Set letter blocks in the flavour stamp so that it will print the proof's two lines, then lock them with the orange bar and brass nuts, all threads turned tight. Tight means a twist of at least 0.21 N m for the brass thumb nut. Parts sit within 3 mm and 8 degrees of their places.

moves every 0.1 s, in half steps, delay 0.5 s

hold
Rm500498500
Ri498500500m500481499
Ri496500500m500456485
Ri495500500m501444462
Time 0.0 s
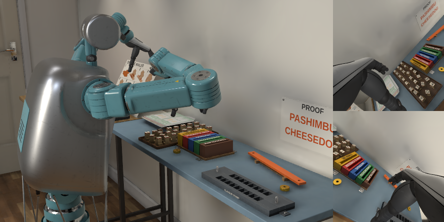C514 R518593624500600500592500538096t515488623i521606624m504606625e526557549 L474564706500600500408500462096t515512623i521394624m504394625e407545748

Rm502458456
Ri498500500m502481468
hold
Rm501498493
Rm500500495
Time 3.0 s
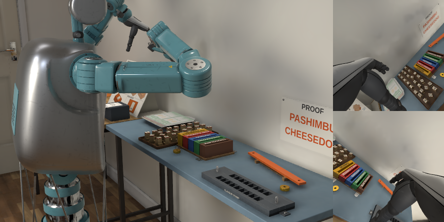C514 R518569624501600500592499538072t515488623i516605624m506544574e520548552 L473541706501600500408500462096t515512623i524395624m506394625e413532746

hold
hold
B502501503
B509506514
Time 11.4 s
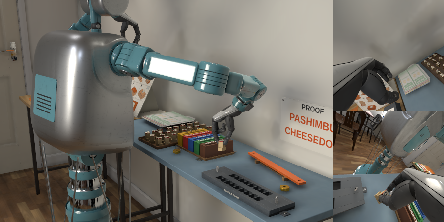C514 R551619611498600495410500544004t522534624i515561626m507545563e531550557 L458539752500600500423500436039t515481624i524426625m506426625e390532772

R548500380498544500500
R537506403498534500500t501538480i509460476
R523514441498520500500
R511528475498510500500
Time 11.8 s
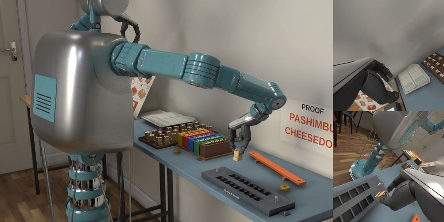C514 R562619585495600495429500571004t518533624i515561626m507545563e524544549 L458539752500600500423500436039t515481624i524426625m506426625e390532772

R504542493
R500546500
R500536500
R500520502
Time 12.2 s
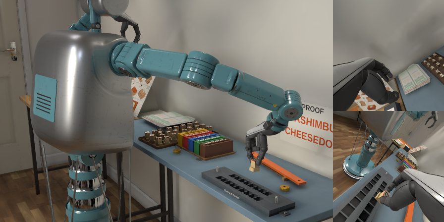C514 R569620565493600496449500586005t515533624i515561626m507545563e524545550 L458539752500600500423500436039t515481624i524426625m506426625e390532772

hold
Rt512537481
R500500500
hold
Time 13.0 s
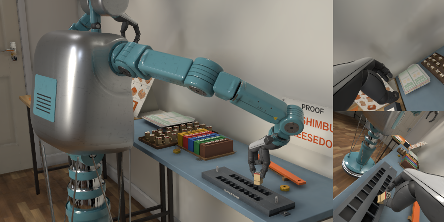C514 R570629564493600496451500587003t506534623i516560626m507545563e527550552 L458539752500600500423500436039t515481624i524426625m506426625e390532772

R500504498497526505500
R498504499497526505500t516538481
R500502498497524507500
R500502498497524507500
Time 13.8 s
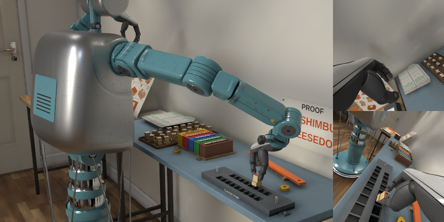C514 R569630564487599495474501596005t514533624i516560626m507545563e526549551 L458539752500600500423500436039t515481624i524426625m506426625e390532772

R500504500t499538480
R500506500
R500508500
R502506501
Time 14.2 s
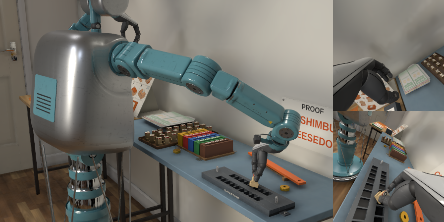C514 R569631563482598495486502599004t522533624i515560626m507545563e525549551 L458539752500600500423500436039t515481624i524426625m506426625e390532772

R505504503t498538480i509461476
R500506500504500491500
R493508497508500484500
R493510496507500486500
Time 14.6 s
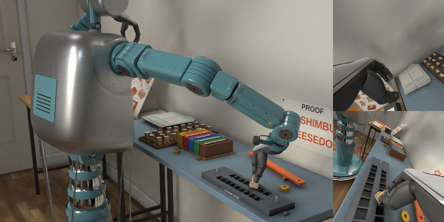C514 R569632563483598496487502599004t522533624i515560626m507545563e525549551 L458539752500600500423500436039t515481624i524426625m506426625e390532772

hold
Rt497538480
hold
hold
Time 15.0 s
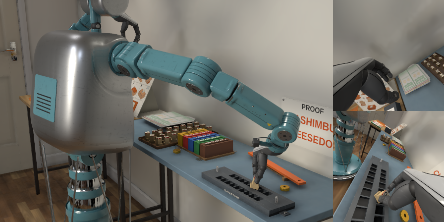C514 R569633563488599498487500599004t522533624i516560625m507545563e524547550 L458539752500600500423500436039t515481624i524426625m506426625e390532772

R500502500t496538480i509460476
R500494500
R502488500
R500482500
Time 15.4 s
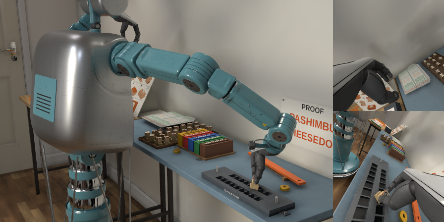C514 R569633563491600500487499599004t521533624i515560625m507545563e524546549 L458539752500600500423500436039t515481624i524426625m506426625e390532772

R500486500502500500500
R500494500
Rt513537482
Rt518536483
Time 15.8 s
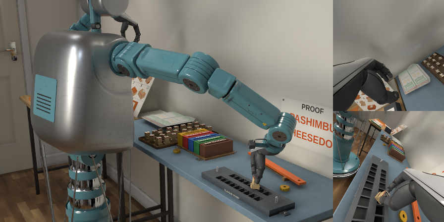C514 R569631563491600500487499599005t512533624i516560625m507545563e523545548 L458539752500600500423500436039t515481624i524426625m506426625e390532772

Rt523536483i507464477
R500500500498504500500t526536483i506467479
R500502502497514503500
R499502502495520505500t528537482i506468479
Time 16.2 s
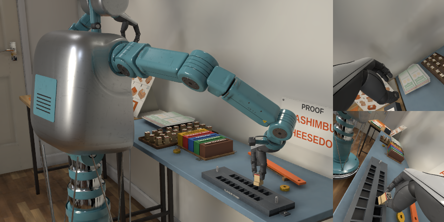C514 R569630563491600501487498599000t499536621i517557625m507545563e523544548 L458539752500600500423500436039t515481624i524426625m506426625e390532772

R499502502494522508500t529537482
R500502502494522508500t530537481
R500502502496524507500
R500502502496524507500t531539480i506469480
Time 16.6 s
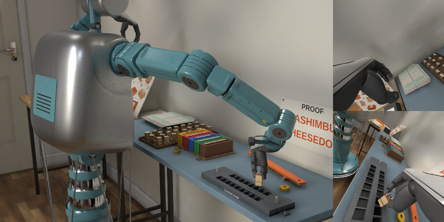C514 R569630564489599499493500600000t497536620i518554624m507545563e522544547 L458539752500600500423500436039t515481624i524426625m506426625e390532772

R499502502496522507500
R500502502496522507500t529541478
R500502500496522507500t521542477
R502502500497518505500t506541478i508465480
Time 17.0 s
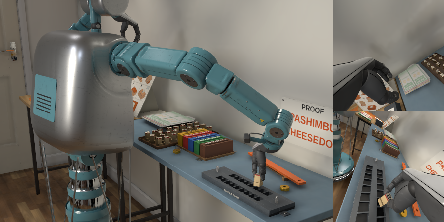C514 R569631564484599498508503600000t499535621i518554624m507545563e521542547 L458539752500600500423500436039t515481624i524426625m506426625e390532772

R500502500t492533484i509464479
Rt483530485i508463478
R500502500500500500500
R500504500
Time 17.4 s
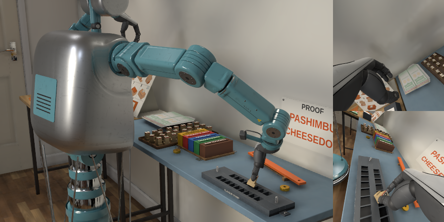C514 R568631564478598497525508596000t537540620i516558625m507545563e520540546 L458539752500600500423500436039t515481624i524426625m506426625e390532772

R500508500
R502508501
R505506503
R503502503501500498500
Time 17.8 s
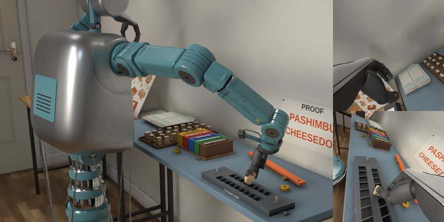C514 R568631564478597498527508596000t541544619i516555624m507545563e520540546 L458539752500600500423500436039t515481624i524426625m506426625e390532772

R498504500504500493500
R495504495506500488500
R494504493506500488500
R495504497506500490500
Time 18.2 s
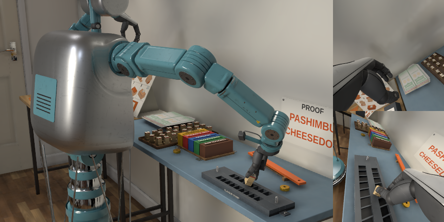C514 R569633564478597498527508596000t541544619i516555624m507545563e521541546 L458539752500600500423500436039t515481624i524426625m506426625e390532772

hold
hold
hold
R500498500
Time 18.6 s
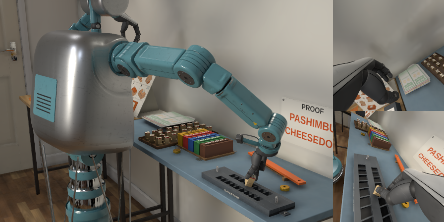C514 R569633564484599501528503596000t541544619i516555624m507545563e519541545 L458539752500600500423500436039t515481624i524426625m506426625e390532772

R500490500e492498494
R500484500e488494493
R500480500e488492493
Re493496496
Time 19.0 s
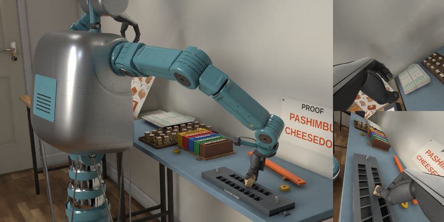C514 R568633564486599503528501596000t541544619i516555624m507545563e517541544 L458539752500600500423500436039t515481624i524426625m506426625e390532772

R500496500
hold
hold
R500498500500488500500t486528486
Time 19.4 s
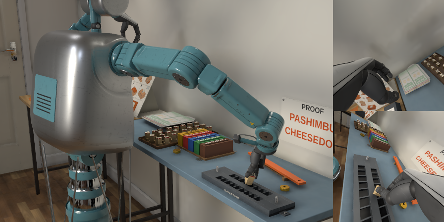C514 R568630564486599503528501596000t541544619i516555624m507545563e516541542 L458539752500600500423500436039t515481624i524426625m506426625e390532772

R502498500500472498500t485521492i506473486m500500502
R504498501501450496500t482504501i502491497m500499507
R505498503501432494500t478489506i499506501m500499506
R504498501501422494500t477488505i499507501m500499508
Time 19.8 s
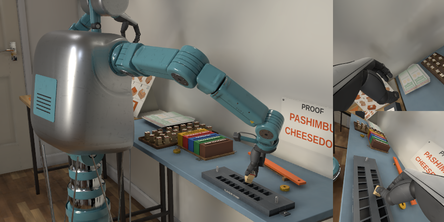C514 R568630564486599503528501596000t541544619i516555624m507545563e515541542 L458539752500600500423500436039t515481624i524426625m506426625e390532772

R504498501503424495500t481491503i500503500
R502498500501440498500t485497500
R502498500501460498500t487500498i500499499m500500502
R500500500500480498500t490502498i500498499
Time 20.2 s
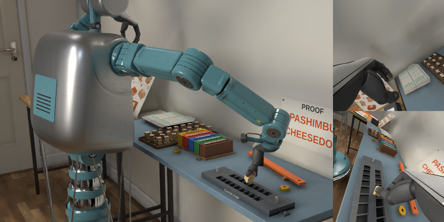C514 R569630564489599499495501600000t535538622i516560626m507544568e521544546 L458539752500600500423500436039t515481624i524426625m506426625e390532772

R500500500500494500500
Rt502503499i500498499
Rt508511498i501491497m500500498
Rt510518496i502484495m500500497
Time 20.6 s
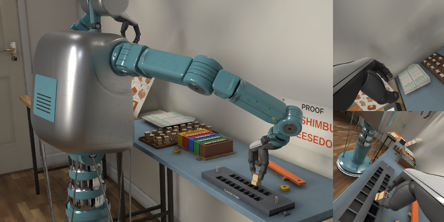C514 R570629564493600497451500587009t510529624i515563626m507543574e527549553 L458539752500600500423500436039t515481624i524426625m506426625e390532772

R500500500500504500500t507520494i503482494m500500497
R500500500500512500500i503482494m500500497
R500502498502526501500t501518494m500500497
R498504499503542503500m500500497
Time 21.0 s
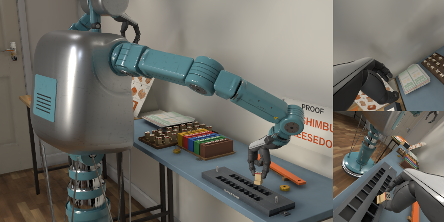C514 R570629564493600496450500587007t511531624i515562625m507543573e527549553 L458539752500600500423500436039t515481624i524426625m506426625e390532772

R497504497505552503500t500517494m500500497
R497502497505556503500
R499502494505548503500t500515495i503484494m500500497
R499502496504534501500i503485495m500500497
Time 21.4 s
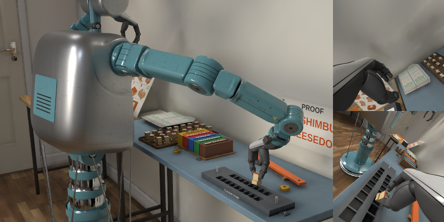C514 R570629564492600497459499591005t514532624i515562625m507543570e526548552 L458539752500600500423500436039t515481624i524426625m506426625e390532772

R500500498502518501500t500514496m500500497
Rm500501498
R500500500500502500500
hold
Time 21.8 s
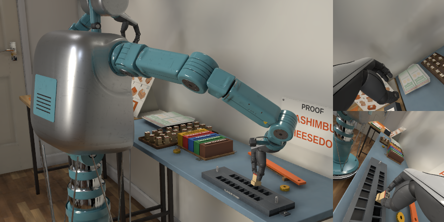C514 R569630563490599504494496600006t513532624i515562625m507544567e522545547 L458539752500600500423500436039t515481624i524426625m506426625e390532772

Ri501486495m500501499
R500500500500498500500t502513496i501487495
R502502500501490498500
R502504500501484496500i502487496
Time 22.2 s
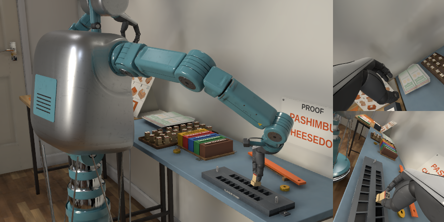C514 R569630563490599506503495600006t511532624i517561625m507544564e520544546 L458539752500600500423500436039t515481624i524426625m506426625e390532772

R502506500501480496500t502514496i502486496
R502506500499480496500t502516495i502485495
R500504500500486498500
R500504500500494498500t502514496i502486495
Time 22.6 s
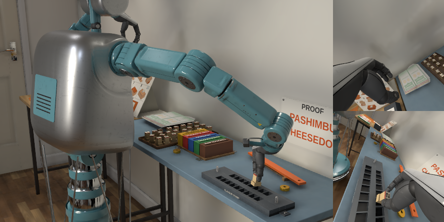C514 R569630563490599506500494600007t511531624i516561625m507545563e521544546 L458539752500600500423500436039t515481624i524426625m506426625e390532772

R500508500t502512497i502488496
R500510500
R502506501t502511497i502489496
R505502503i502490497
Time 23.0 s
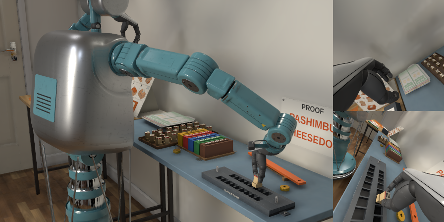C514 R569631563492600505488494599007t510532624i515561625m507545563e523546548 L458539752500600500423500436039t515481624i524426625m506426625e390532772

R504500501501500496500t502510497
R500502498504500493500t502512497i502489497
R495504497506500492500i501488496
R495506497504500493500t501512497e489498490
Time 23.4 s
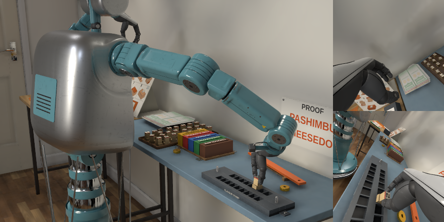C514 R570633563493600505487495599007t510531624i516561625m507545563e524547549 L458539752500600500423500436039t515481624i524426625m506426625e390532772

R495506497506500490500
R496506499
R498502499503500497500t501511497i502490497
R500502500t501510497
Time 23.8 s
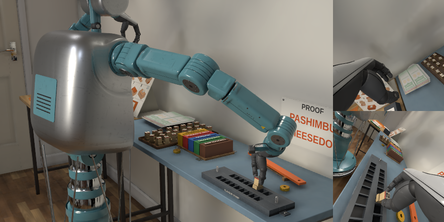C514 R570633563496600507487493599007t511531624i516561625m507545563e523547548 L458539752500600500423500436039t515481624i524426625m506426625e390532772

hold
hold
R500504498501500498500
R498508499501500496500t501508498i501492498
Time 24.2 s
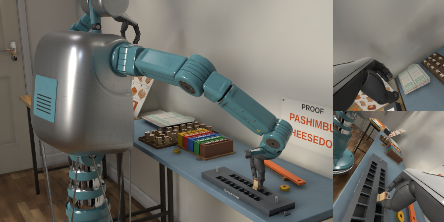C514 R569634563501600510486490599007t510531624i516561625m507545563e521548546 L458539752500600500423500436039t515481624i524426625m506426625e390532772

R498508499501500496500t500503499i500497499
R498504499t500499500i500501500
Rt500498500i500501500
Rt500498500i500502500
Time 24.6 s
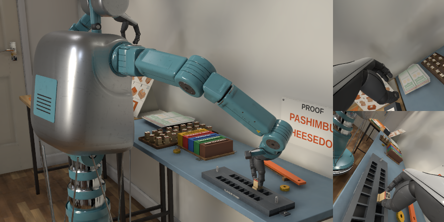C514 R569635563501599510486490599007t510531624i516561625m507545563e520548546 L458539752500600500423500436039t515481624i524426625m506426625e390532772

Rt500498500i500502500
Rt500497500i500503500
Rt502497500m500499503
Rt504498500i500502500m500499506
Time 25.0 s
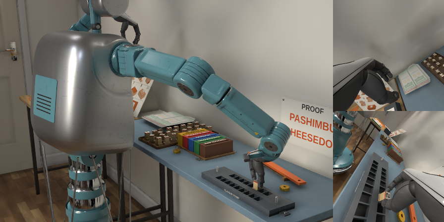C514 R569636563503599511486490598010t510530624i516563625m507545563e520549546 L458539752500600500423500436039t515481624i524426625m506426625e390532772

Ri499502500
R500498500t503500501m499500506
R500482502m499500505e483504488
R499464502m500499504e467504475
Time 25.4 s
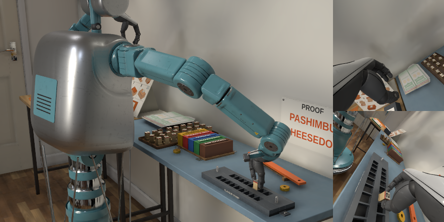C514 R569636563503599511486490598014t510527624i516566625m507545563e520549546 L458539752500600500423500436039t515481624i524426625m506426625e390532772

R498446511t501500500m500500503e460502470
R495440524500498500500
R488458564500496498500
R481484601500492498500m500500501
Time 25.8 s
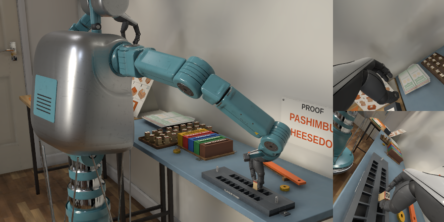C514 R569634563503599511486490598015t514526625i515568625m506544571e518549545 L458539752500600500423500436039t515481624i524426625m506426625e390532772

R478498626500490498500
R478500633500492498500
R476500633499492496500
R474500634499490496500
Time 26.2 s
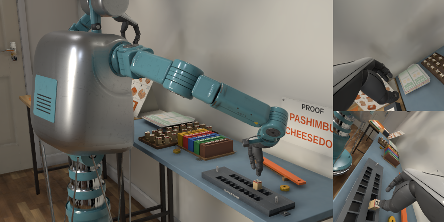C514 R568624569504599510485490598015t515526625i515568625m506544573e510548539 L458539752500600500423500436039t515481624i524426625m506426625e390532772

R474500634500490498500
R476500633500492498500
R476502633500492498500
R474502634501490496500
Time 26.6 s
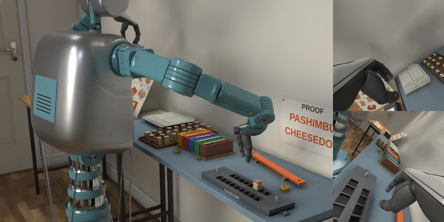C514 R562624599506599509477492597015t515526625i515568625m506543574e513547540 L458539752500600500423500436039t515481624i524426625m506426625e390532772

R476500633501490496500
R475500631499492496500e567494583
R475500631499492496500e566488596
R475500631499490496500e560488607
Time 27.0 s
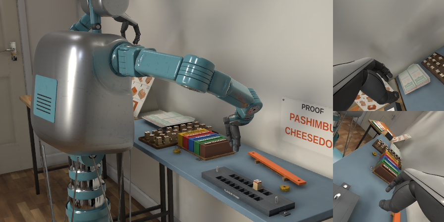C514 R557624628507599508471494595015t515526625i515568625m506543574e524546549 L458539752500600500423500436039t515481624i524426625m506426625e390532772

R476502633501490498500e552492615
R476500633501492498500e543490623
R476500633499492496500e532492628
R476500633499492496500e519496627
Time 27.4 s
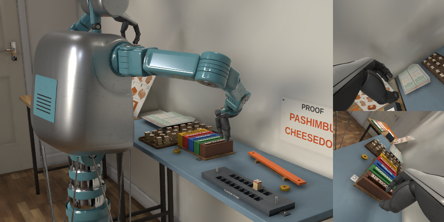C514 R553624652509599508465495594015t515526625i515568625m506543574e538545567 L458539752500600500423500436039t515481624i524426625m506426625e390532772

R476500633501490496500e506502632
R475502631501490496500
R475500631501492496500
R475502631499492496500
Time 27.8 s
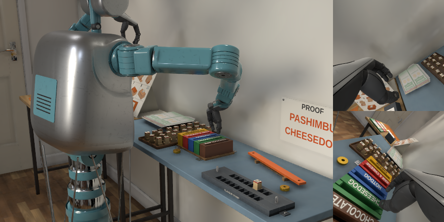C514 R547624683510599508458497591015t515526625i515568625m506543574e547543593 L458539752500600500423500436039t515481624i524426625m506426625e390532772

R476502633501490496500e460530627
R477502631501490496500
R479508622501492496500
R481518605501494496500
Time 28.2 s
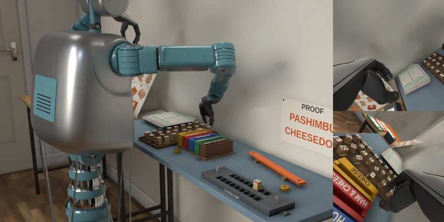C514 R542624711512599508452498588015t515526625i515568625m506543574e547545619 L458539752500600500423500436039t515481624i524426625m506426625e390532772

R488528564501496498500
R496530526
R503522503
hold
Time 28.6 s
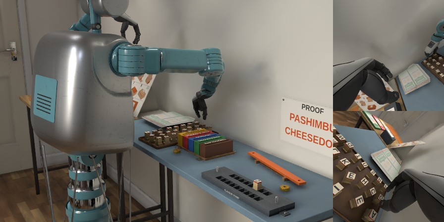C514 R537625735514599509447500585015t515526625i515568625m506543574e535553645 L458539752500600500423500436039t515481624i524426625m506426625e390532772

hold
hold
hold
hold
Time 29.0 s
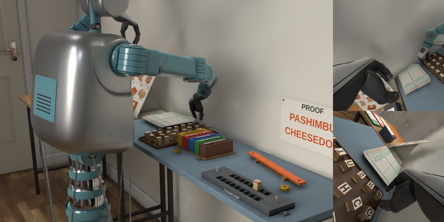C514 R535630743514599509446500584015t515526625i515568625m506543574e526560655 L458539752500600500423500436039t515481624i524426625m506426625e390532772

R494502501
R486506501
R488518501
R494528499
R496528501
